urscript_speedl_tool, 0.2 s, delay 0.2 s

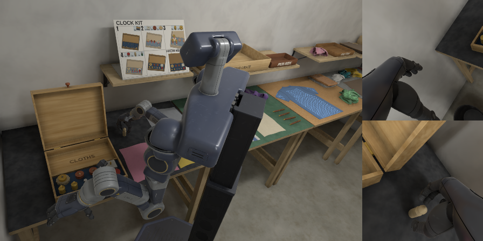R -185 956 1140, 0 100 0, -84 0 54, 40, tips 15 19 125, 24 74 125, 6 75 126, -10 40 66, -22 39 59. L -241 801 481, 0 100 1, 100 0 6, 96, tips 15 12 123, 21 -106 124, 4 -106 125, -13 -107 122, -28 -104 102. Base. Camera 996, 9 59 80, 99 -15 0

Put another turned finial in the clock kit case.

speedl(in_tool([-0.002, 0.000, 0.005, 0.00, 0.00, 0.00]), a=5) # right
rq_move(149) # right
set_thumb([0.000, 0.000, 0.000]) # right
set_index([0.000, 0.000, 0.000]) # right
set_middle([0.000, 0.000, 0.000]) # right
set_ring([0.000, 0.000, 0.000]) # right
set_little([0.000, 0.000, 0.000]) # right
speedl(in_tool([0.000, 0.000, 0.000, 0.00, 0.00, 0.00]), a=5) # left
rq_move(0) # left
set_thumb([0.000, 0.000, 0.000]) # left
set_index([0.000, 0.000, 0.000]) # left
set_middle([0.000, 0.000, 0.000]) # left
set_ring([0.000, 0.000, 0.000]) # left
set_little([0.000, 0.000, 0.000]) # left
set_base([0.000, 0.000, 0.00])
